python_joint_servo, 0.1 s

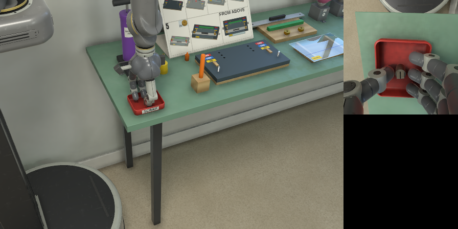R joints 17 51 0 129 -44 0 -58, 409 -106 37, -1 0 -100, 9 100 0, 23, tips 0 -23 176, 30 22 178, 0 23 178, -30 21 178. Torso joints 909. Base. Camera 27 -953 792, 37 65 -67, 88 -47 3
arm.servo_j([0.292, 0.891, 0.001, 2.250, -0.764, 0.007, -1.013])
arm.gripper.move(0.023)
arm.move_thumb(0.000, -0.023, 0.176)
arm.move_index(0.030, 0.022, 0.178)
arm.move_middle(0.000, 0.023, 0.178)
arm.move_ring(-0.030, 0.021, 0.178)
torso.move(0.909)
base.move(0.000, 0.000, 0.000)

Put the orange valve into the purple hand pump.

arm.servo_j([0.336, 0.842, 0.044, 2.270, -0.787, 0.053, -1.037])
arm.gripper.move(0.024)
arm.move_thumb(0.000, -0.024, 0.176)
arm.move_index(0.030, 0.023, 0.178)
arm.move_middle(0.000, 0.022, 0.178)
